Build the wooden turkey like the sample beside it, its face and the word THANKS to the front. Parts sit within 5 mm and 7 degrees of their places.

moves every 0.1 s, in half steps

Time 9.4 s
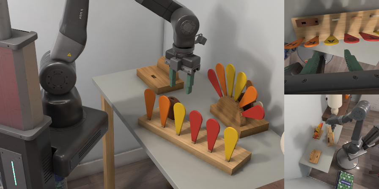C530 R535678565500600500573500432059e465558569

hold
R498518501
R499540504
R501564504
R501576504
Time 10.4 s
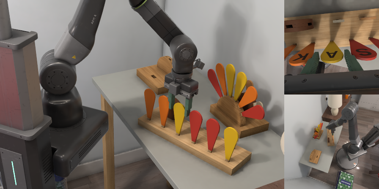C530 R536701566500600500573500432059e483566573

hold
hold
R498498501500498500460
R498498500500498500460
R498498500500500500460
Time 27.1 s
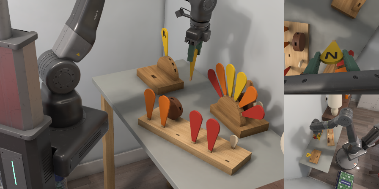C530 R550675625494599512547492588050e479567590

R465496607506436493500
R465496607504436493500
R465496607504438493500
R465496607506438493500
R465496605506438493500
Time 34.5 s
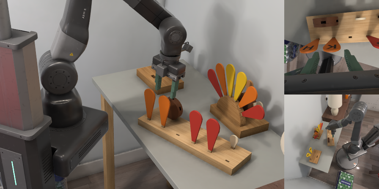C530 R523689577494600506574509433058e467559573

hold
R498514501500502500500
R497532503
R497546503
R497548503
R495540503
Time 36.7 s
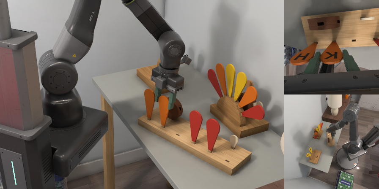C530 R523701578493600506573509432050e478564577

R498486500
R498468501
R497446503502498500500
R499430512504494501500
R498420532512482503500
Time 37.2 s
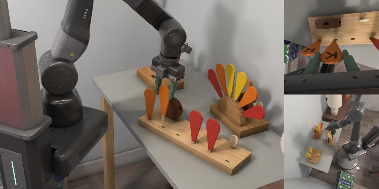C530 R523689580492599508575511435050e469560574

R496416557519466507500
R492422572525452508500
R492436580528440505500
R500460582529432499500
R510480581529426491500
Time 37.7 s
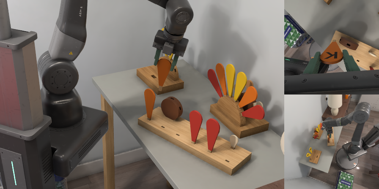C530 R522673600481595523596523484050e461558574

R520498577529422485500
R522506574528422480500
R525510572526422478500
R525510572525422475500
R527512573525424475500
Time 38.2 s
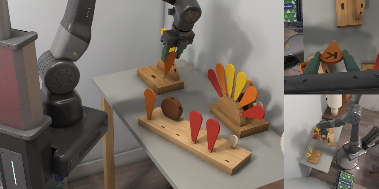C530 R529675619479593531583500555050e470561581

R527512573527424474500
R527512571528424472500
R525512570526424471500
R525512570526426471500
R525512572526426470500
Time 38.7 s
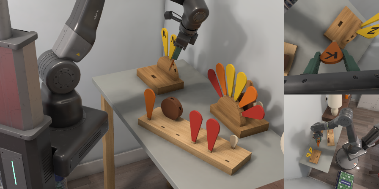C530 R537678639478590538525467591050e479567590

R525512570527428468500
R524512568526430470500
R523510557521440472500
R517508548518452478500
R511504532515466483500
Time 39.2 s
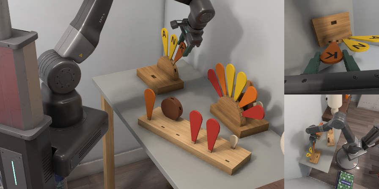C530 R543682654476587544467451580050e487574599

R506502518509478490500
R500498508503490495500
hold
R498498500
R499498498
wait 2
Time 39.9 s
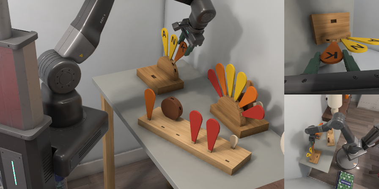C530 R544682656476587544460450577050e488576600

R497498497
hold
R497496497
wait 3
R497504505
R497510512
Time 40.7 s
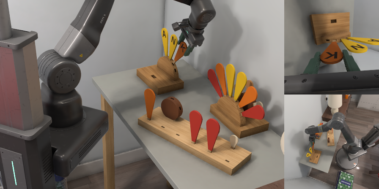C530 R544682657476587544460450577050e488576600

R495512511
R494512509
R492514508
R491518512
R491520512
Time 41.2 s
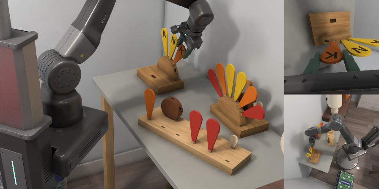C530 R543687660476587544460450577050e489578603

R491516510
R493508504
hold
hold
R496502501500498500510
R496502501500498500508
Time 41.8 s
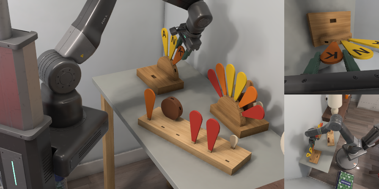C530 R542688661477587544459450576050e490578604

R496502501500500500500
hold
hold
hold
hold
hold
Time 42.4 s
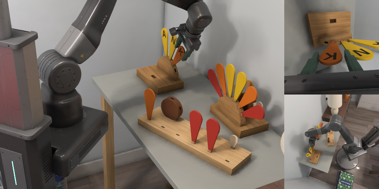C530 R542689661476587544459450576058e490579604

R502486492
R504472483
R504456468498498500500
R496450451494496499500
R479460429489492495500
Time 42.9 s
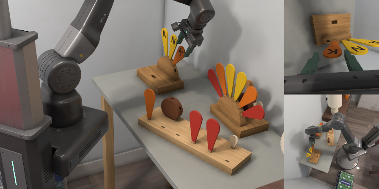C530 R543681655476588542458452577058e487575599

R460478407483488494500
R448496396479484493500
R444508395476484490500
R444516395474484489500
R442520396473482491500
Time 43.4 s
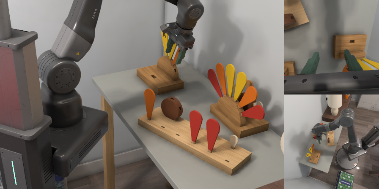C530 R531680629479595522445470578058e475565590

R442522396475482492500
R442522396475482492500
R444520397475482492500
R447520402475484492500
R453516416479486493500
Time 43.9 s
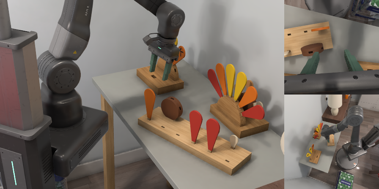C530 R516686602485599498432491572058e465560583

R461514432483488496500
R473510452486490497500
R483506469492494498500
R489502485496498499500
hold
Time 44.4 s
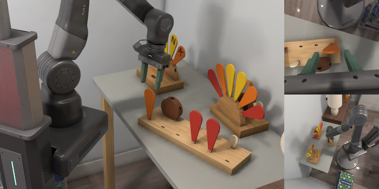C530 R510688590488599488427500568058e461559581

hold
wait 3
R500500502
hold
hold
R500500500
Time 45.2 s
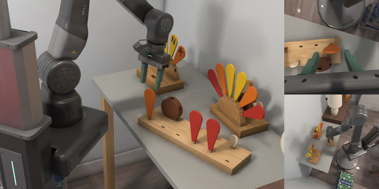C530 R510689590488599487427500568058e461559581

hold
R500502500
R498516500
R499532498
R499546498
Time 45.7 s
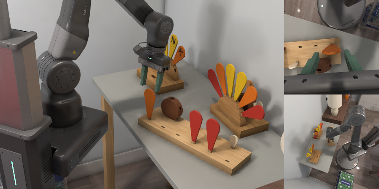C530 R510692590488599487427500568058e464560583

R499550498500498500500
R497540497
R496526499
R496512499
R498504500
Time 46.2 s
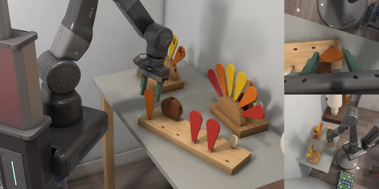C530 R510701590488598487426500567058e472563588

hold
R498500500500500500460
R498498500500500500460
R498498500500500500460
hold
R498500500500500500490
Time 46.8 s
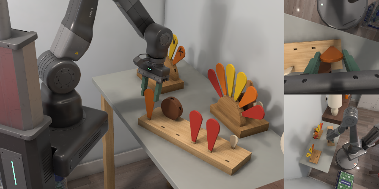C530 R510701590488598487426500567050e472563588

R498500500500500500490
R498500500500500500490
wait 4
R498474500
R498448501
R498436510500492498500
R497442526498482500500
R498454555498460501500
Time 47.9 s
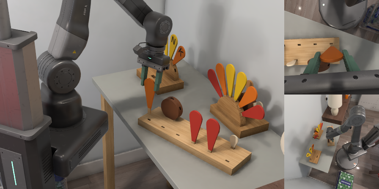C530 R510690592489598486422500562050e462559583

R499468584497440503500
R499478601495428505500
R498486607494424507500
R497490609494424507500
R497490609492426508500
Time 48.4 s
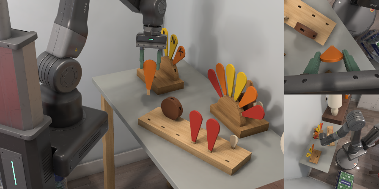C530 R510684618497597477400498504050e459561594

R497490609492426508500
R497492609492426508500
R499492609489428510500
R499492609487430509500
R499492609487430509500
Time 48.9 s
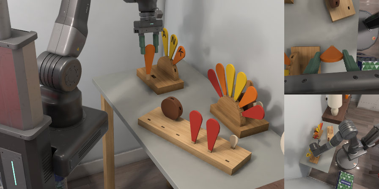C530 R510682647507594468420486441050e459568612

R497492609485430511500
R497492609483432510500
R498492607483434510500
R500490607483434510500
R501492608481434512500
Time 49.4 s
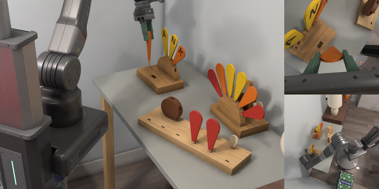C530 R509680677521590462471468410050e457580631

R503494608477434511500
R508498605475434510500
R520502594475438508500
R529506573478444507500
R533510548481456503500
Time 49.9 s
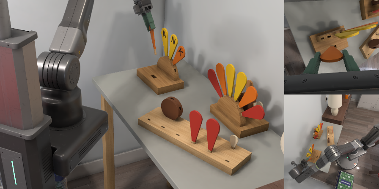C530 R513680703536583458526448419050e456599649

R530510526485468502500
R518508511492482500500
hold
R501498496
R501496496500500500500
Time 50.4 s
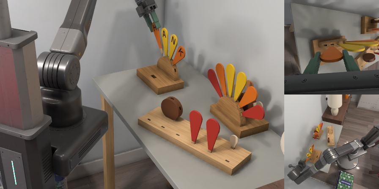C530 R517682707542581458538443428050e457604652

R500498498
R500500498
R501506494
R505510489
R507512489
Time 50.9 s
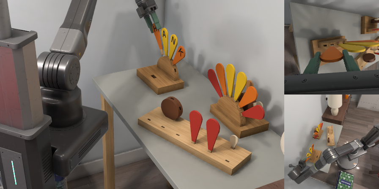C530 R518683706542580458538442428050e458604652

R507512489501500502500
R505516487
R506518485
R506520485
R505518487
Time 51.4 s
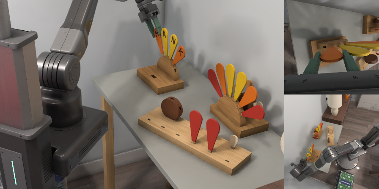C530 R520687703541581459539443428050e459604651

hold
R499502496
hold
hold
R501502496500500500510
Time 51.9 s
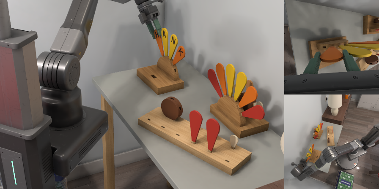C530 R520689703542581459539443428050e459604651

R501502496500500500508
hold
hold
R499498498
hold
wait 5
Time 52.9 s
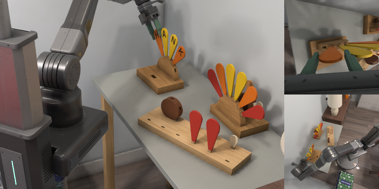C530 R520689702542581459539443428058e459604651

hold
R493486502
R488474507
R475464508500500502500
R467462502499500504500
R464462480499506504500
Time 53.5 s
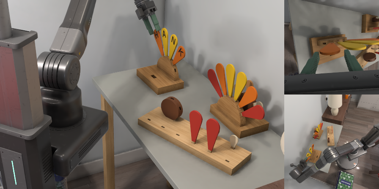C530 R515683704541581458540443428058e457601650

R471468453501514502500
R493478424507530498500
R516484405511544490500
R533490395512554485500
R537494394513556483500
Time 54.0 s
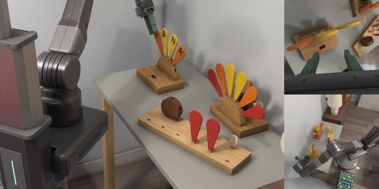C530 R515677684532582453513447416058e458588639

R540496392510556484500
R538496392508552484500
R536498391506552483500
R534498391506552483500
R535500393506550485500
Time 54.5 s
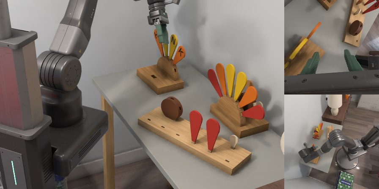C530 R525677656520583447463456418058e466579626

R535500393504550484500
R535502393502550484500
R533502393500550484500
R533502393498548483500
R533504393498548485500
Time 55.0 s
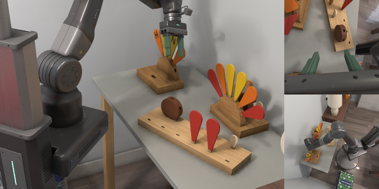C530 R534678630507582443427465441058e475575614

R533504393498548485500
R533504393496548483500
R531504392494548482500
R531504394494548484500
R531504394494548484500
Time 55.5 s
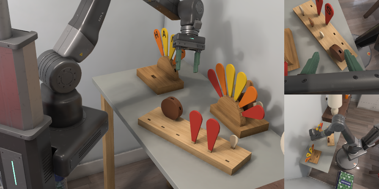C530 R544680599491580441404478484058e485575603

R533504393492546482500
R533504393492546482500
R531506394492546483500
R531506394490546483500
R531508396488546482500
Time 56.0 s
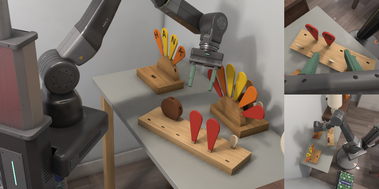C530 R554681571478578442404494528058e497578591

R530512398486546482500
R529516402486546482500
R523520419486540482500
R516524438487532484500
R508520459493522488500
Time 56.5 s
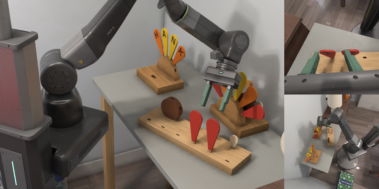C530 R560686549468576443421511560058e508585580

R504514476496514493500
R501506490497506495500
R499502498499502498500
R498498500
hold
